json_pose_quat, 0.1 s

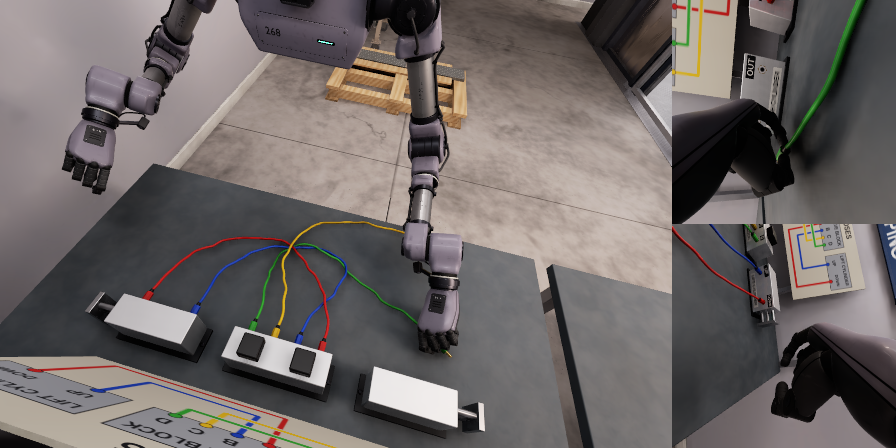R 437 -381 162, 47 -40 -79, 76 63 13, 11, tips 15 28 109, 23 65 110, 5 44 74, -11 40 66, -27 37 59. L 523 471 13, 41 53 -74, -87 46 -15, 2, tips 15 -34 108, 22 -57 109, 5 -44 67, -11 -40 60, -27 -38 54. Base. Camera 778 227 700, -60 -8 -79, -24 97 9
{"right": {"position": [0.437, -0.381, 0.162], "rotation": [0.316, 0.421, 0.847, -0.078], "gripper": 0.011, "thumb": [0.015, 0.028, 0.109], "index": [0.023, 0.065, 0.110], "middle": [0.005, 0.044, 0.074], "ring": [-0.011, 0.040, 0.066], "little": [-0.027, 0.037, 0.059]}, "left": {"position": [0.523, 0.471, 0.013], "rotation": [0.338, -0.504, 0.785, 0.121], "gripper": 0.002, "thumb": [0.015, -0.034, 0.108], "index": [0.022, -0.057, 0.109], "middle": [0.005, -0.044, 0.067], "ring": [-0.011, -0.040, 0.060], "little": [-0.027, -0.038, 0.054]}, "base": [0.000, 0.000, 0.000]}

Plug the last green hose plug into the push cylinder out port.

{"right": {"rotation": [0.316, 0.420, 0.847, -0.078], "gripper": 0.012, "index": [0.023, 0.066, 0.109], "middle": [0.005, 0.043, 0.074], "ring": [-0.012, 0.041, 0.065], "little": [-0.027, 0.037, 0.060]}, "left": {"position": [0.524, 0.465, 0.045], "rotation": [0.340, -0.487, 0.796, 0.114], "gripper": 0.000, "thumb": [0.016, -0.040, 0.105], "index": [0.021, -0.050, 0.106], "middle": [0.005, -0.044, 0.064], "ring": [-0.011, -0.041, 0.057], "little": [-0.027, -0.039, 0.052]}}
